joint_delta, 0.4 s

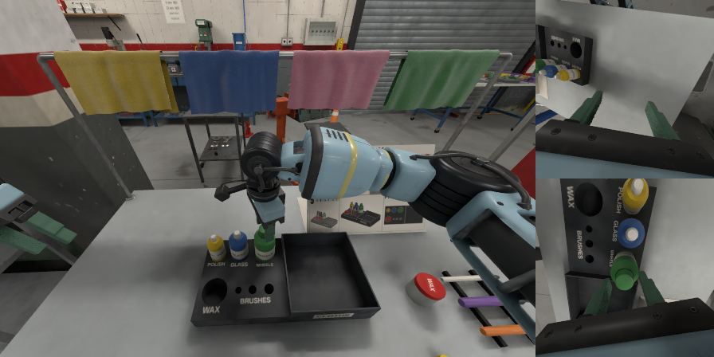R joints 116 15 -86 95 -90 94 -30, 473 -12 961, 0 -1 -100, 94 34 0, 48. L joints 112 83 -74 107 112 -93 26, 417 410 1023, 1 -36 -93, 0 93 -36, 75. Torso joints 416. Base. Camera 195 -5 1335, 79 -4 -62, -5 -100 0

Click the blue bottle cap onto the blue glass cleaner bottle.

R539503516496541523492503 L499500499500499501500500 T501 B500500500
